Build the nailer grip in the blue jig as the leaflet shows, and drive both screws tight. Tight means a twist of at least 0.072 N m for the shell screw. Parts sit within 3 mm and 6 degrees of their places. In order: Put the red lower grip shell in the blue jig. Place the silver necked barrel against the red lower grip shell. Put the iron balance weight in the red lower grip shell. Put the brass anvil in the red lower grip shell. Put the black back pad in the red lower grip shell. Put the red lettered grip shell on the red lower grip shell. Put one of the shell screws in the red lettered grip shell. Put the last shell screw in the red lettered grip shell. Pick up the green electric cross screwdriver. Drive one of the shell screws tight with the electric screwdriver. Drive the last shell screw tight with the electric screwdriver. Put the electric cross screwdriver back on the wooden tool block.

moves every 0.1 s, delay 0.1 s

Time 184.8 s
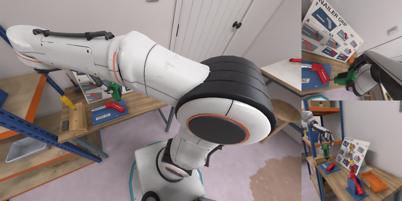C551 R453592349533594495515500599036t520538677i533595678m508595678r486560579l469559572e526529276

hold
hold
hold
hold
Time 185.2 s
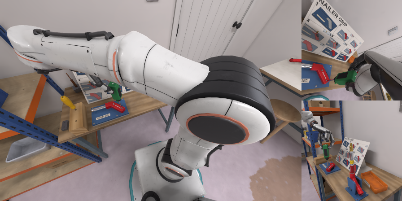C551 R453592349533594495515500599036t520538677i533595678m509595678r486560579l469559572e526529276

hold
hold
Rt509535489
R502503500500501500500
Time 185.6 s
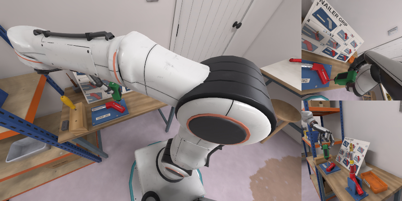C551 R453592349533594496514500599036t517537677i533593677m509595677r486560579l469559572e526529276

Rt513536489i498486496m499484495
R502503499
Rt516537489
hold
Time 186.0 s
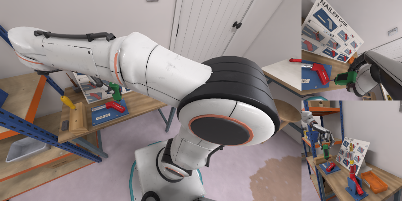C551 R453592349533594497513499599035t514537677i534591677m510596677r486560579l469559572e526529276

Rt517537488
hold
R502503500t519537488
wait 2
Rt520538488
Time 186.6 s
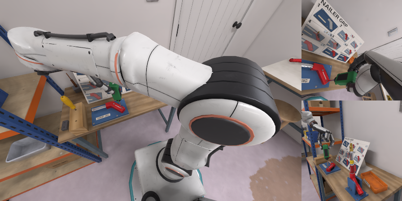C551 R453592349533594497513499599035t515536677i534591677m510595677r486560579l469559572e527529276

hold
hold
hold
Rt521538487i497487496
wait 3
Rt522538487
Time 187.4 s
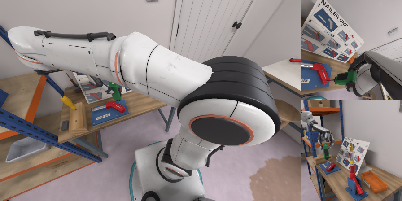C551 R453592349533594497512499599036t516537677i533591677m510595677r486560579l469559572e526529276

hold
hold
hold
hold
R502502499500497500500
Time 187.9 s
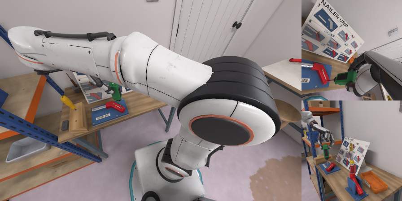C551 R453592349533594496512499599036t517537677i534592677m510595677r486560579l469559572e527529276

R502501498500491500500
R501500498500488500500
R501499499500488500500i497483495
R501498499500488500500
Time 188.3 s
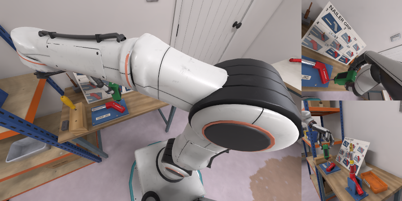C551 R453592349534594501499500600036t523538677i534594678m510595678r486560579l469559572e531529274

R501497499501489501500
R501497499501493501500t510536488i497480494
R501498500
Rt506535488
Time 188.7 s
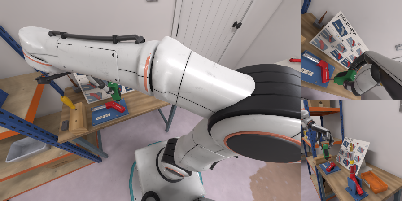C551 R453591349534594505481501598035t529539677i533596678m509594678r486560579l469559572e537529271

R501498501502501501500
Rt505535488
R501498500
Rt504534489
hold
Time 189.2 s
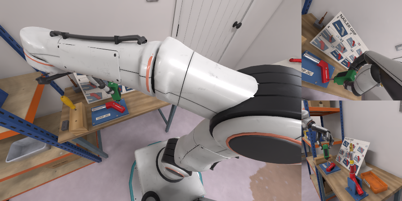C551 R453591349533594506481501598035t529539677i533596678m509594678r486560579l469559572e537529271

Rt503534489
hold
hold
Rt502534489m499486494
hold
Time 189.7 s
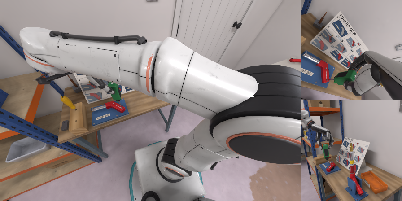C551 R453591349533594506482500598035t527539677i533596678m509594678r486560579l469559572e537529271

hold
hold
Rt501534489
hold
hold
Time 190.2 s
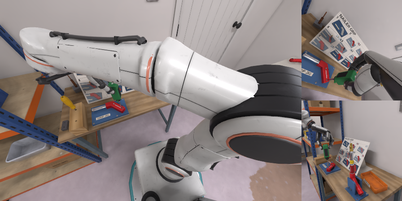C551 R453591349533594506482500598035t526538677i532596678m509594678r486560579l469559572e537529271

hold
Rt500534489i499480494
hold
hold
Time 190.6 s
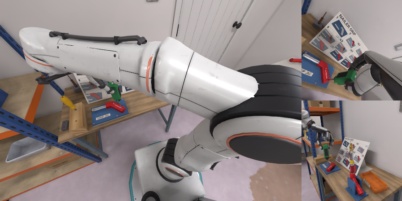C551 R453591349533594506482500598036t525538677i533596678m509594678r486560579l469559572e537529271

hold
hold
hold
Rt500534489
hold
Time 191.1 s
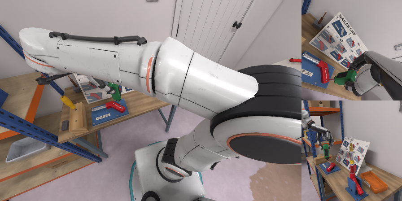C551 R453591349533594507482499598036t524538677i534596678m509595678r486560579l469559572e537529271

hold
R501497500
R501495500
R501493500
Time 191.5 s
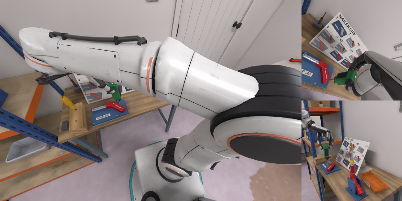C551 R453591349533594507482499598036t523538677i534595678m509595678r486560579l469559572e537529271

R501494500
R501496500
hold
hold
R501490500500501500500
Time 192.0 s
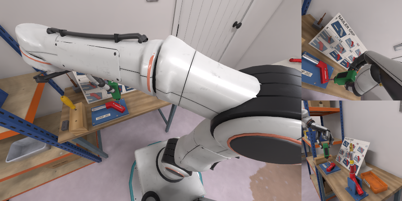C551 R453589349533594507482499598036t523538677i534595678m509595678r486560579l469559572e537529271

R500483501500503500500
R499481502500506500500
R499484504500509500500
R499483505500512500500t500534489i498482495
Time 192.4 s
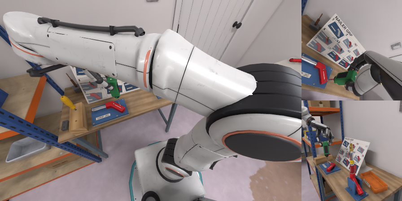C551 R453584349533594505487499599036t523538677i534595678m509595678r486560579l469559572e535529272

R498481505500514500500
R498484505499512499500
R499487504499510499500
R500489503500509499500
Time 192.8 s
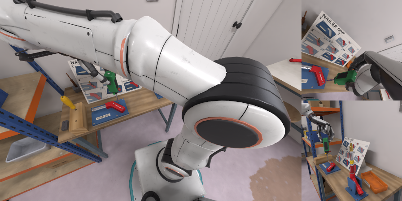C551 R452577351533595499505500600036t521538677i534595678m509596678r486560579l469559572e527529275

R500491502500507499500
R500494502
hold
hold
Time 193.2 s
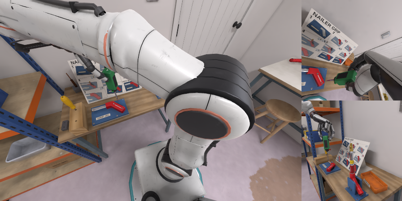C551 R451574352533594495515500599036t521538676i534595678m509596678r486560579l469559572e522529278

hold
hold
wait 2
R493505504
R483512508501500499500t503534489
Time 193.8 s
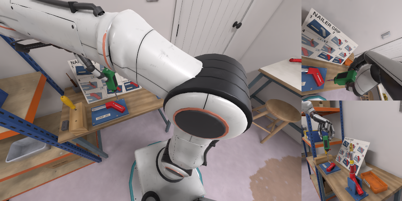C551 R451574352533594495515500599036t520538676i534595678m509596678r486560579l469559572e522529278

R478516510
R479516509
R483513508500500500500
R486511506
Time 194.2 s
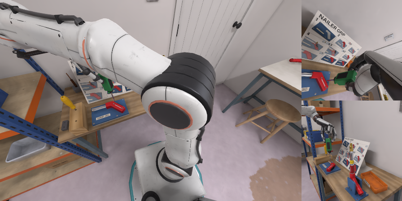C551 R442581356535594496515499599036t521538676i534595678m509596678r486560579l469559572e514531281

R491510504501500500500
R495509502
R498507501
R500506501
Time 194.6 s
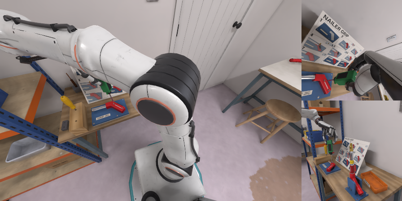C551 R438586358536593496515498599036t521538676i534595678m509596678r486560579l469559572e509532284

R501505500
R501504499
R501503499
R501502500
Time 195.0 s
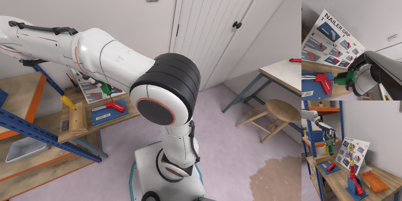C551 R437589358535593496515498599036t521538676i534595678m509596678r486560579l469559572e509532284

R501501500
R501501499
R501501499t504534489i497482495m499483494
R501501500
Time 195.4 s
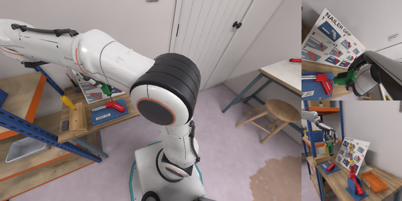C551 R437590358535593496515498599036t521538677i534595678m509596678r486560579l469559572e509532284

R501501500
R502503499
hold
R501504499
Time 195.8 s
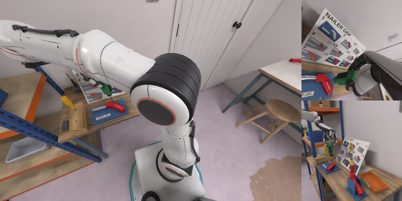C551 R437591358535594496515498599036t521538676i533595678m508596678r486560579l469559572e509532284

R501504500
hold
hold
hold
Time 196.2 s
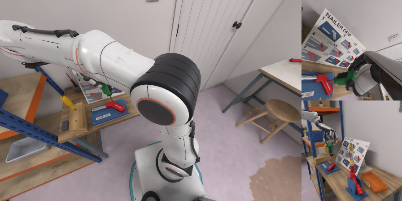C551 R437591358535594497515498599036t520539676i533595678m508596678r486560579l469559572e509532284

hold
hold
hold
hold
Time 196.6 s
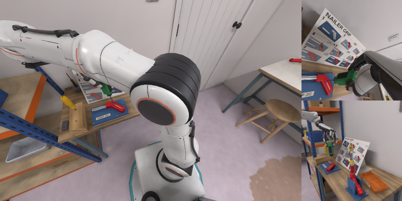C551 R437591358535594497515498599036t520538676i533595678m508596678r486560579l469559572e509532284

hold
hold
hold
hold
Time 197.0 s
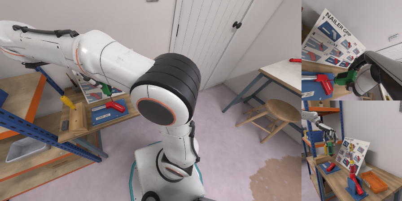C551 R437591358535594497515498599036t520538676i533595678m508596678r486560579l469559572e509532284

hold
hold
hold
hold
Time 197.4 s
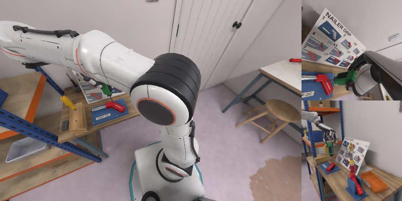C551 R437591358535594496515498599036t520538676i533595678m508596678r486560579l469559572e509532284

hold
hold
hold
hold
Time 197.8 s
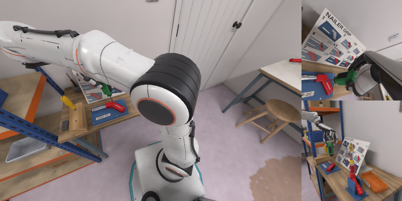C551 R437591358535594496515498599036t520538676i533595678m508596678r486560579l469559572e509532284

hold
hold
hold
hold
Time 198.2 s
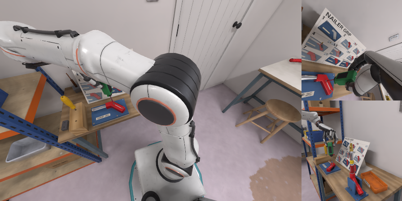C551 R437591358535594496515498599036t521538676i533595678m508596678r486560579l469559572e509532284

R502503499
hold
Rt506534489m500483493
hold
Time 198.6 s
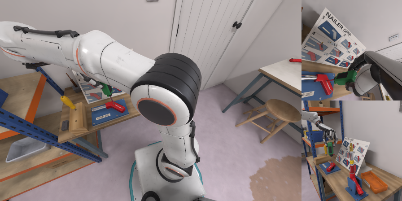C551 R437591358535594497515498599036t520538676i533595678m509596678r486560579l469559572e509532284

hold
hold
R501503500
hold
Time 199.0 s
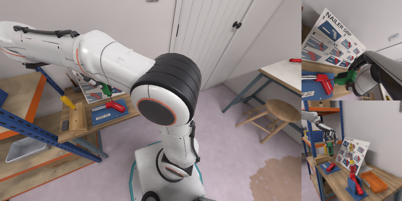C551 R437591358535594496515498599036t521538676i533595678m509595678r486560579l469559572e509532284

hold
R502503499
hold
hold
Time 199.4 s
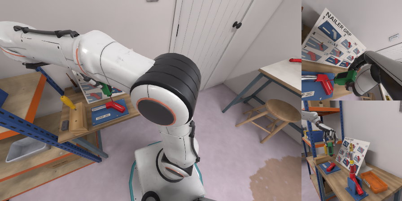C551 R437592358535594496515498599036t521538676i533595678m509595678r486560579l469559572e509532284

hold
hold
hold
R501503500
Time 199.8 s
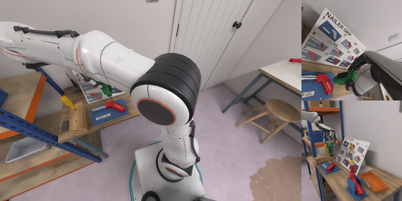C551 R437592358535594496515498599036t521538677i533595678m509595678r486560579l469559572e509532284

hold
R502503499
R502504499
hold
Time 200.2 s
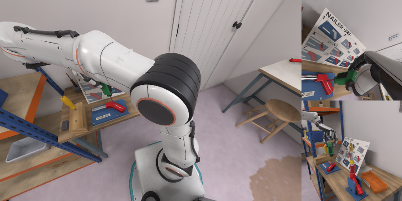C551 R437592358535594496515498599036t521538676i533595678m509595678r486560579l469559572e509532284

hold
hold
hold
hold
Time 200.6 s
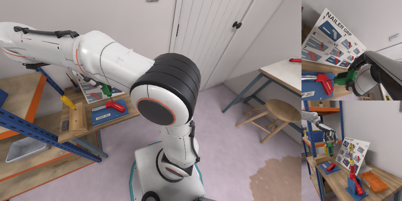C551 R437592358535594496515498599036t521538676i533595678m509595678r486560579l469559572e509532284

hold
hold
hold
hold
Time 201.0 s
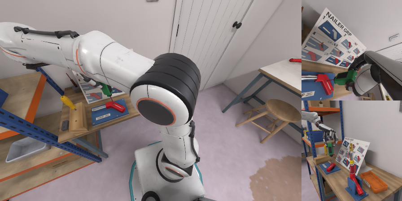C551 R437592358535594496515498599036t521538676i533595678m509595678r486560579l469559572e509532284

hold
hold
hold
hold
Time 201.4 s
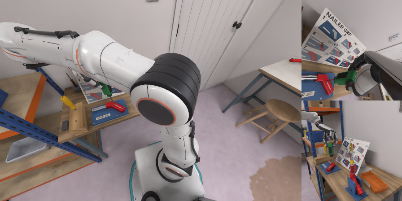C551 R437592358535594496515498599036t521538676i533595678m509595678r486560579l469559572e509532284

hold
hold
hold
hold
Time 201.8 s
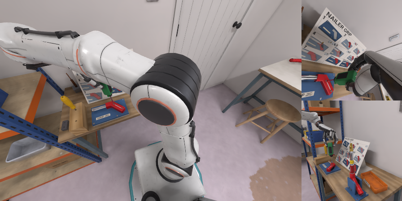C551 R437592358535594497515498599036t519538676i533594678m509596678r486560579l469559572e509532284

hold
hold
Rt512535489i498486496
R502502499
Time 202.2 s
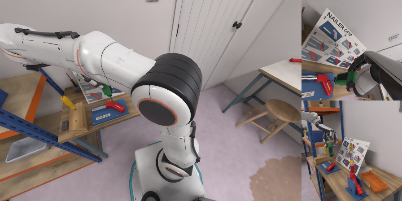C551 R437592358535594497513498599035t514537676i533591677m510596677r486560579l469559572e509532283

Rt516536489i498488497m498483494
hold
Rt517537488
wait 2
Rt518537488
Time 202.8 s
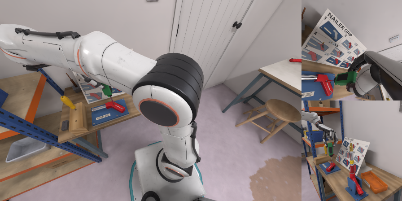C551 R437592358535594498513498599035t514537677i533591677m510596677r486560579l469559572e510532283

hold
Rt519537488
hold
Rt520537488
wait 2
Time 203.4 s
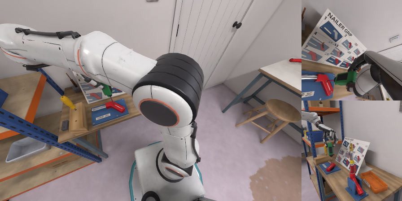C551 R437592358535594498512498599036t516537677i533591677m510596677r486560579l469559572e510532283

R502501499500497500500t521538487m498483494
R502500498500490500500
R502499498500487500500
R501498498500488500500i498485495
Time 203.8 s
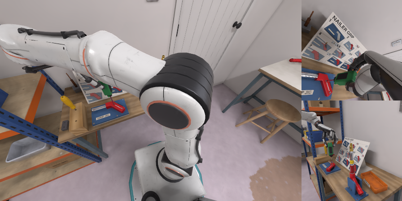C551 R437592358535594502500498600036t520537677i533593678m509595677r486560579l469559572e513531282

R501497499500488500500
R501497499501488501500t512536488i497482495
R502497500501493501500
R501497500501498501500t506534489i497480494m499485494
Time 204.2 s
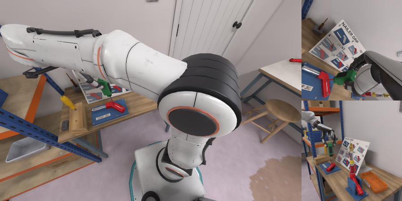C551 R437591357535593507481499598035t528539676i533597678m509594678r486560579l469559572e520530279

hold
hold
Rt504534489i498479494
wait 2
Rt503533489
